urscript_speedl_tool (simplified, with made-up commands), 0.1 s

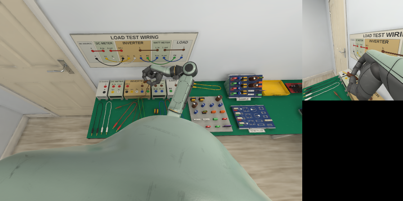R -32 581 445, -64 72 -28, -64 -30 71, 0, tips 23 45 128, 25 67 131, 8 54 75, -14 52 67. Base. Head 15 61. Camera 889, 0 88 48, 100 0 0

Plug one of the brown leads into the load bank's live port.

speedl(in_tool([0.183, 0.075, -0.098, -0.09, 0.13, -0.09]), a=5)
rq_move(255)
set_thumb([0.000, 0.000, 0.000])
set_index([0.000, 0.000, 0.000])
set_middle([0.000, 0.000, 0.000])
set_ring([0.000, 0.000, 0.000])
set_base([0.000, 0.000, 0.00])
set_head([0.00, 0.00])
